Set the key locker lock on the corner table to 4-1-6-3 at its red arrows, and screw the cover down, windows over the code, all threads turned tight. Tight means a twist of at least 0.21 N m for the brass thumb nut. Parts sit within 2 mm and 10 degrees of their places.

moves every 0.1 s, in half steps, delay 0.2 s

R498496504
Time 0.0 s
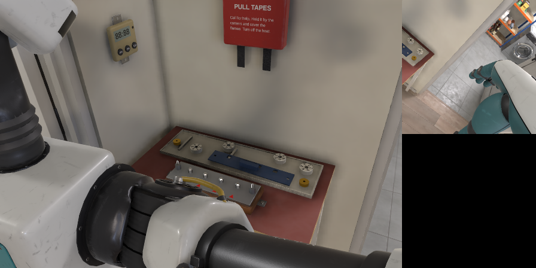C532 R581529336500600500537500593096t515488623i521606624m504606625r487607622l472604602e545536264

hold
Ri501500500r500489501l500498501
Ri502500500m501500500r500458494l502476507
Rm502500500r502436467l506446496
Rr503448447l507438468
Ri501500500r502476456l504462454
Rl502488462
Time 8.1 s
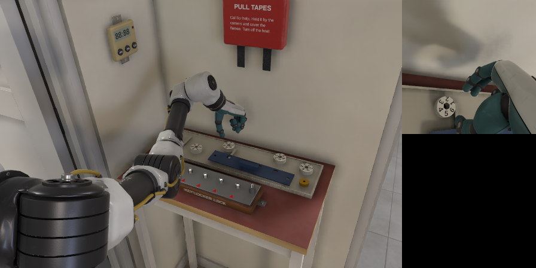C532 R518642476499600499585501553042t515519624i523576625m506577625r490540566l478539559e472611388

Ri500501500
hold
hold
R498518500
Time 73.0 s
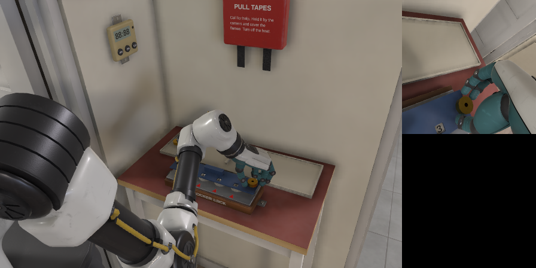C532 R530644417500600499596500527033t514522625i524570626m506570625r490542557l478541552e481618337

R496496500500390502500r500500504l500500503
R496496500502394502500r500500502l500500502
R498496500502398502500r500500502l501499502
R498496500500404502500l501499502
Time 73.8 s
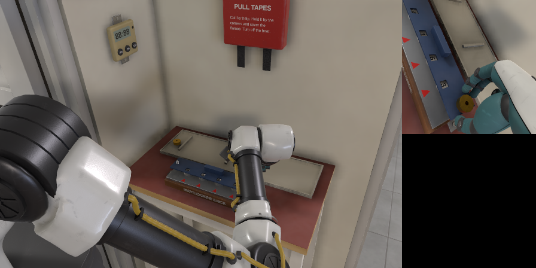C532 R530644417501600499476501597036t515521625i524572625m506572625r490540565l479539559e515601318

R498496502500402502500
R496496502498398502500
R494494500498420502500
R494494498498462502500
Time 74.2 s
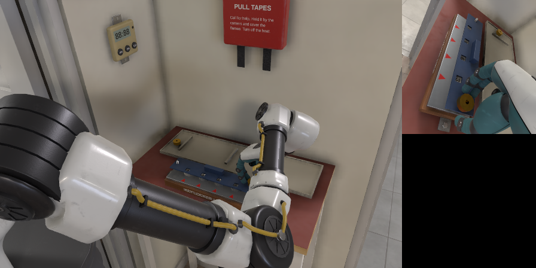C532 R531645417501600500419501559036t515521625i524572625m506572625r490540566l479539560e515598334

R496496496498490500500
hold
R498496496
hold
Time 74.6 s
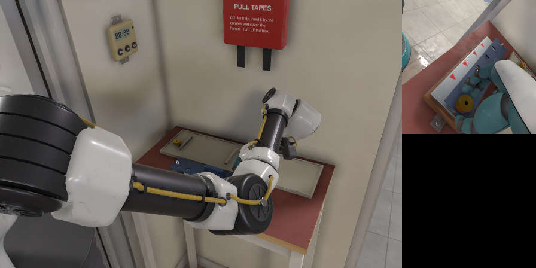C532 R530644417500600500404500527036t515521625i524572625m506572625r490540566l479539560e512595348

R498496500500504500500t500508500i500492500m500493500
R496496500500518500500t500513500i500488500m500488500
R498498498500536498500t500512500i500487500m500488500
R500498496500566498500i500494500
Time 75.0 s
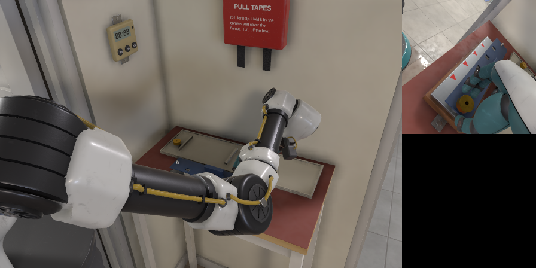C532 R530644417500600500404500528033t515522625i524571626m506571625r490540566l479539560e512595348

R500498494502590500500t501504499i499496499m500499500
R500498494502598500500t503511497i498494498m500497498r500500498l500500499
R498498496502594500500t504517494i498490496m500493496r500500497l501500497
R496498498502592500500t504518494i498488496m500490495
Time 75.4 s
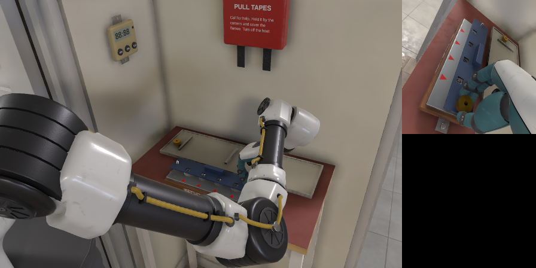C532 R530644417501600500425501566020t513529625i525564627m506563626r490540566l479539560e516598332

R496498500502592500500r500500497l501501497
R496496500500592500500r500500497l501500497
R496496500500596500500t505517495m499492497
R496496500500600500500r500500497l500500498
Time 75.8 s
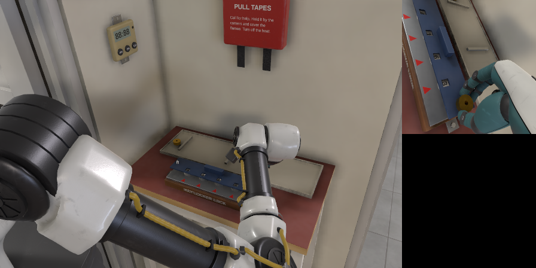C532 R530644417500600500484500599018t513530624i525564626m506563625r490540563l479539557e515602317

R496496500500606498500
R498496500500612498500r500501497l500501498
R498496500500616498500
R498496502500616498500
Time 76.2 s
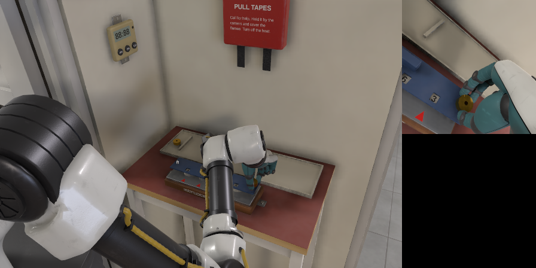C532 R530644417499600500553501585018t514530625i525564626m506562625r490540560l479539554e498613320

R498496502498614498500t503518494r499501498l500501499
R498496502498614498500
R498496502498614498500
R500496502498612498500t505519494r500501499l500501499
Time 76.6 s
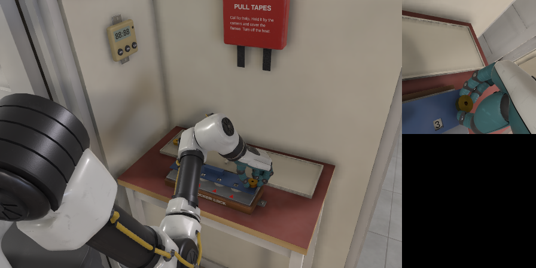C532 R530644417499600501598501517018t514529625i525563626m506562625r490541557l479540552e480618338

R500494500498580498500
R500494500498538500500
hold
hold
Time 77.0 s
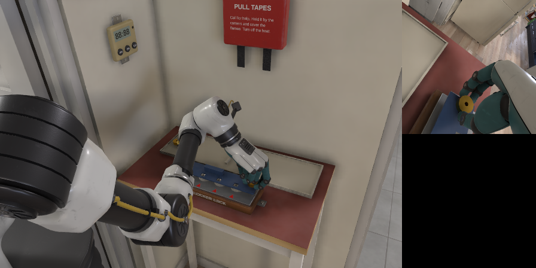C532 R530645417500600500585500447018t513529624i525562626m505562625r490542556l478542551e477610357

R498496498
hold
hold
hold
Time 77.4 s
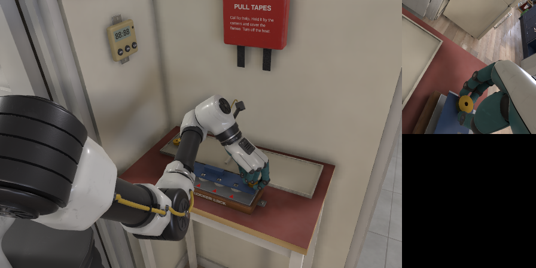C532 R530645417500600500582500443018t513529624i525563626m505562625r490542556l478542551e477609358

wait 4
R500496500500484498500t505516496i498491498m500495498r500501500
R500494500500464498500t502507499i499496499m500498499
R500494500500432500500t500499500i500501500m500501500r500499500
R502496502500402500500t499497500i500502500m500503500r500499500
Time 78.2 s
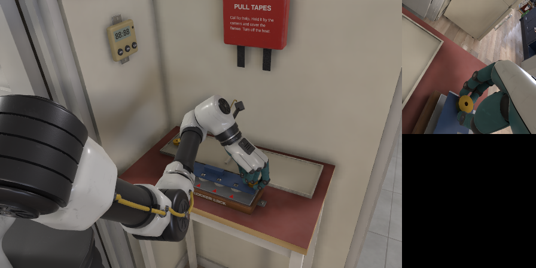C532 R530645417500600500584500447018t514529624i524563626m505561625r490542556l478542551e477610357

R500496500502390500500t499496500i500504500m500505500
R498496498502386500500t500493499i500509499m500510500r500500503l500499503
R498496498500386500500t501493499m501509500r500499504
R498496498500388500500t501496499i500505499m501505500r500497505l501498506
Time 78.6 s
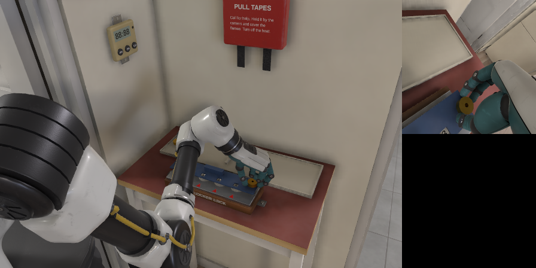C532 R530644417500600500600500507025t514525625i524565626m505564625r490542556l478542551e479617342

R496498498502390500500t501500500i499501500r500499506l500499504
R496498498502390500500l500500503
R496496498500394502500r500501503l500500502
R498496500500400502500r500500502
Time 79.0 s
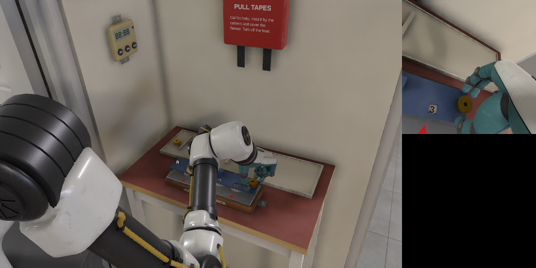C532 R530644417501600500563500578038t514519624i524573625m506572625r490539562l479540556e495615323

R498496500500404502500t500501500
R498496500500408502500r500500501l500500501
R500496500500408502500
R500496500500408502500
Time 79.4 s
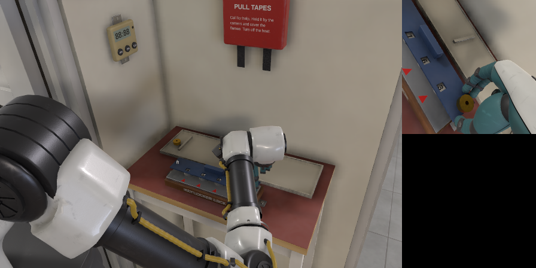C532 R530644417501600499493501600036t515521624i523572625m506572625r490540565l478540558e513603316

R500496500500406502500l501499501
R500496502498402502500
R498496502498396502500
R494494500500418502500
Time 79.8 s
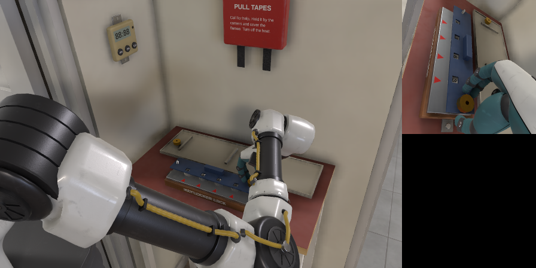C532 R531645417501600500432501573036t515521624i523572625m506572625r490540566l478540559e517598328

R492494499498462502500
R496496494498490500500
hold
R498496496t500501500i500499500
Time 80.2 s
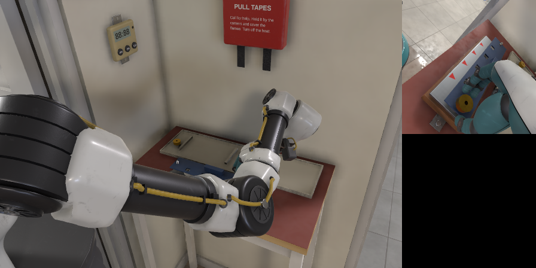C532 R530645417500600500404500527036t515521624i523572625m506572625r490540566l479539560e512595347

R498496498498510500500t500511500i500489500m500489500
R498498500498526500500i500489500
R500498498500552498500t500511500i500488500m500488500
R500498496500582498500t501501499i500499499m500500499
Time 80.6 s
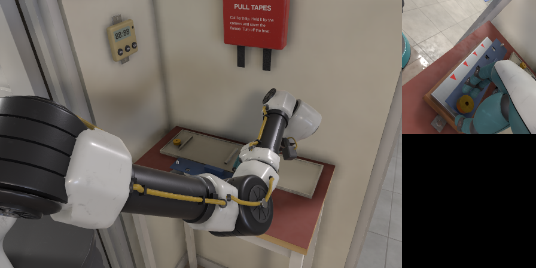C532 R530644417500600500404500529031t515524624i523570625m506570625r490540566l479539560e512595347

R498498496500596500500t501508497i499496498m500498498r500500498l500501498
R498498496502594500500t502514495i498494497m499495496r500500497l500500497
R498496498502592500500t503515495i498492497m499493497l501500497
R496496500502592500500t503515496i498490497m499492497r500500497l501500497
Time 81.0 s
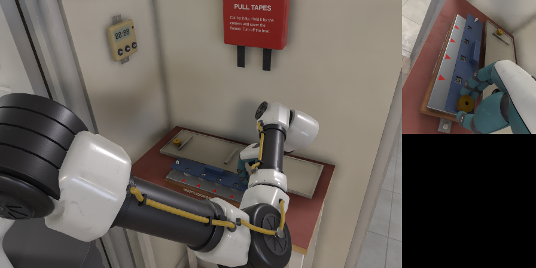C532 R530645417500600499432501573021t514528624i524565625m507565625r490540566l479539559e516598329

R496494500502592500500r500500497
R496494500502592498500l500500498
R498496500500598498500r500500497l500500498
R498496500500602498500
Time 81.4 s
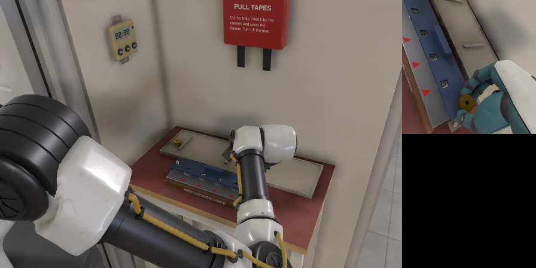C532 R530645417499600499492501600019t515530624i523565625m506564625r490540562l479539555e514603316

R498494502500610498500r500501497l500501498
R500496502500614498500
R500496502498614498500
R500496500498614498500t501516495m501495498r499501499l500501499
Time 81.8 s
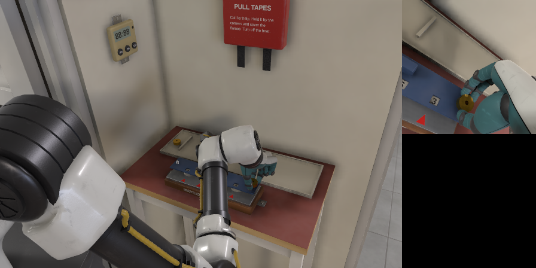C532 R530645417499600500562500579019t515530624i523565625m505563624r491540559l479540553e495615321

R500496500498614498500
R500494500498616498500
R500494500498614498500i499492498r500501499l500501499
R500494500498600498500
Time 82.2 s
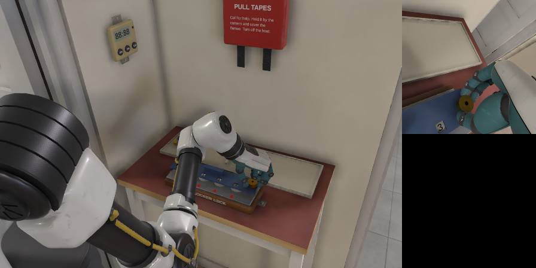C532 R530645417499600501600501507019t514529624i523564625m506563624r490541557l479541552e479617341

R500494498498560498500
hold
Rt506517495r500501499
R500494498
